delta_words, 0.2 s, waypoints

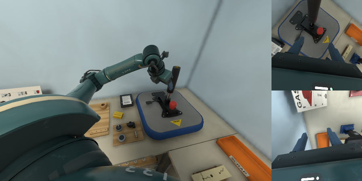R 734 310 -130, 0 100 -1, -95 -1 -31, 62. L 156 270 420, 47 81 34, 59 0 -80, 76. Base. Head 40 37. Camera 648, 0 60 80, 100 0 0

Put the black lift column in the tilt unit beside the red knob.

done
